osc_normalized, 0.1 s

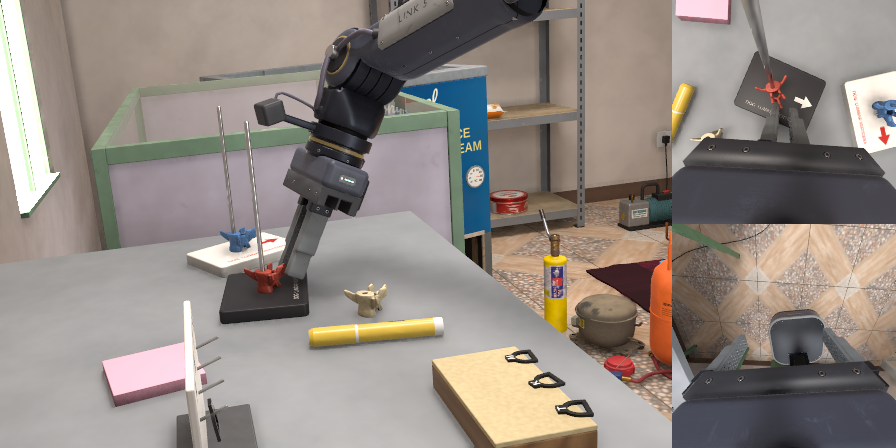R 438 81 132, 0 0 -100, 0 -100 0, 110. L 609 578 32, -1 45 -89, 100 3 0, 14. Camera -180 788 294, 92 -30 -26, -34 -94 -8

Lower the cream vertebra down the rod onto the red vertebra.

[0.000, 0.000, 0.000, 0.000, 0.000, 0.000, -1.00, 0.019, 0.016, 0.002, 0.000, 0.000, 0.000, 0.75]
